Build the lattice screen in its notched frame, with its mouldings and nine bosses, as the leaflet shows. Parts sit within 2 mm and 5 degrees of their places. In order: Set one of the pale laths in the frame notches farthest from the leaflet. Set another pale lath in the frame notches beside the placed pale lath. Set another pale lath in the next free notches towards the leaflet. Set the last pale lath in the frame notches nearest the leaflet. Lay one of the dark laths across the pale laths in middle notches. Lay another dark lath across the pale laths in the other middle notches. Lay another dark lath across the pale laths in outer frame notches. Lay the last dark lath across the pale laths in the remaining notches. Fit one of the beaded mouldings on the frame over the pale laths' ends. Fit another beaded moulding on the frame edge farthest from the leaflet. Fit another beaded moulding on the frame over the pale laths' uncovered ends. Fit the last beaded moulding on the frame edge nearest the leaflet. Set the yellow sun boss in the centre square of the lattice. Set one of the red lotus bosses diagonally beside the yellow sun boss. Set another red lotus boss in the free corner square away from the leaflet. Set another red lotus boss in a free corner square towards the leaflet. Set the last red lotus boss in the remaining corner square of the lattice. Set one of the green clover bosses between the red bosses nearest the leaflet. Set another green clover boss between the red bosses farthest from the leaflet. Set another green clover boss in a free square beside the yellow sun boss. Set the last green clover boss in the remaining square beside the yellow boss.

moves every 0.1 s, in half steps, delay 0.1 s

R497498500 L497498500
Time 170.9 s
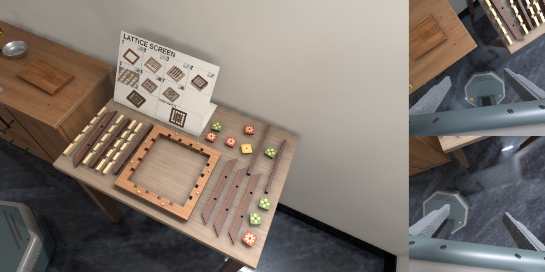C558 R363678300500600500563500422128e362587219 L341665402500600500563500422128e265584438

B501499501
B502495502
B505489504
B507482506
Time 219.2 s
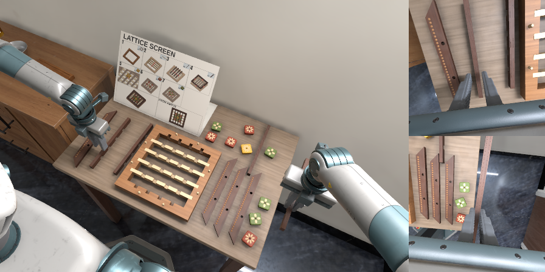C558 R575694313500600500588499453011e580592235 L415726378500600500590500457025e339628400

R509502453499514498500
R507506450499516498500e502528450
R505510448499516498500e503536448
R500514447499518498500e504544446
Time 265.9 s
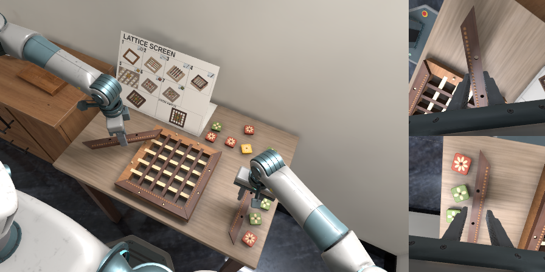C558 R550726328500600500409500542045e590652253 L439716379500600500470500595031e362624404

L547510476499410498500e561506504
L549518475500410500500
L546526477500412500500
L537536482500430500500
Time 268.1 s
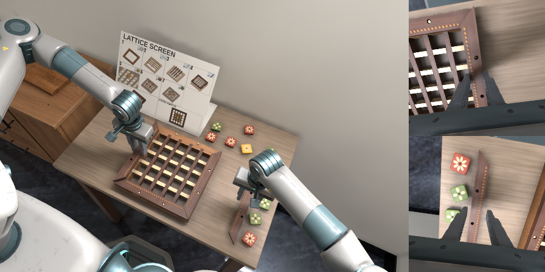C558 R550726328500600500409500542045e590652254 L452725373500600500409500542031e379631406

R499530498 L496510498
R497532500 L499510498
R497530500 L499512498
R497528500 L500512500
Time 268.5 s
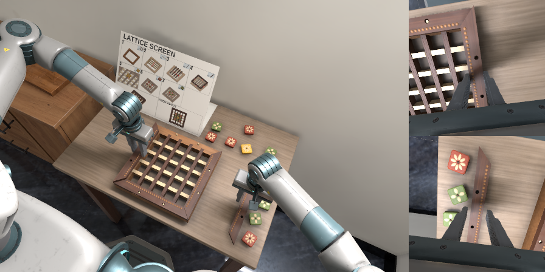C558 R550731328500600500410500543045e590654254 L452727373500600500409500542031e378632406

R499524498 L499512498
R499518498 L499510498
R498516497e500500503
L497502500
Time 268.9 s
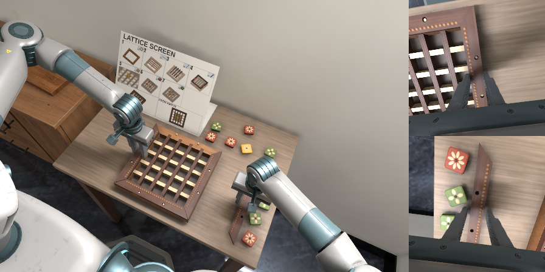C558 R550736328500600500410500543045e590656254 L452729373500600500409500542031e379634406

R497504500
hold
R497498500500500500460 L497500500500498500514
R499498498500500500460
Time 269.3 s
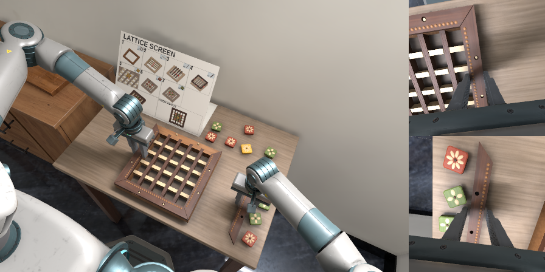C558 R550737328500600500410500543045e590656254 L452729373500600500409500542031e379634406

R499498498500500500460
R499498498500500500490
R499498498500500500490
R497498500500500500490
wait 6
L497498500
hold
hold
R494474502500496500500 L496476501
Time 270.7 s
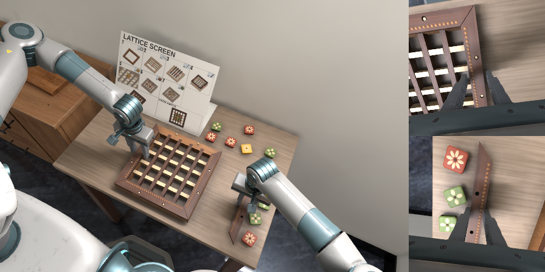C558 R550737328500600500410500543031e590656254 L452729373500600500409500541045e379634406

R487450510500490500500 L489456506
R465428537500472500500 L469438529
R440422564500454500500 L446434554e421452495
R419428588500436500500 L424440579e393458492
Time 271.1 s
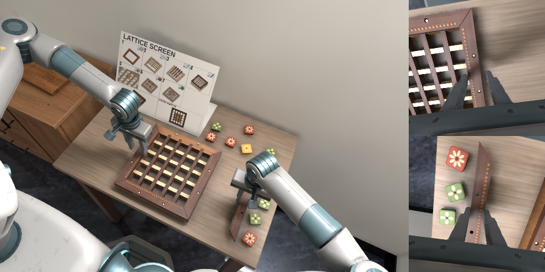C558 R548730331500600500407500536031e590654256 L450723375500600500409500541045e377631406

R407440602500426500500 L414452592e382466488
R402452609500420500500 L411466591e389482484
R399462611500418500500 L418476583e401490483
R397470612500416500500 L434488566
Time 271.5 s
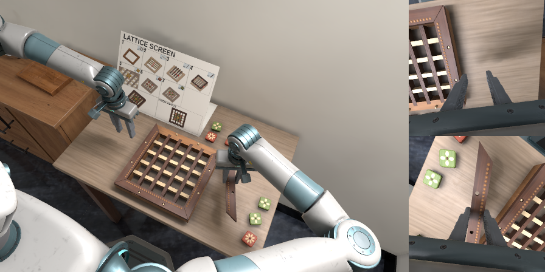C558 R534721347500600499400500497031e587653277 L438716389500600500409500541045e359625404

R397478612502416499500 L451498548
R397484612503416500500e431492639 L471502528
R397488612503416500500
R397496612501416502500 L495500504
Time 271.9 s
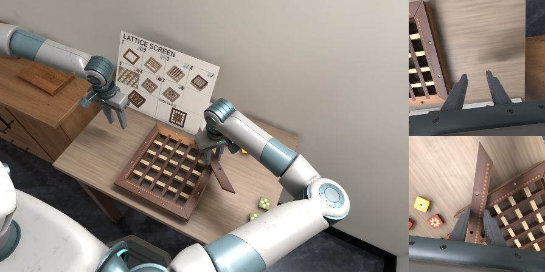C558 R518718364500600499412500453031e577653300 L430716397500600500409500542045e349625402

R399502611501416502500
R404516604501420502500
R414526594503428500500
R435536570503448500500
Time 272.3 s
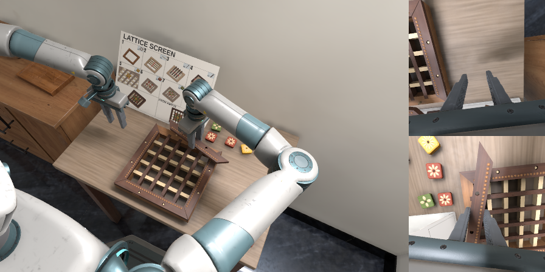C558 R502719382500600499441499419031e564652320 L430716398500600500409500541045e348625402

R460538543503466500500
R482530519
hold
hold
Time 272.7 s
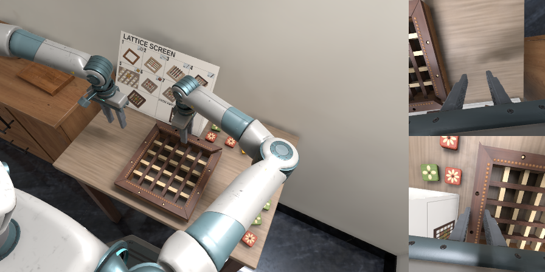C558 R495724389500600499458499409031e555655328 L430716398500600500409500541045e348625402

hold
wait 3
R502498496 L502498496
R504498495 L504498495
hold
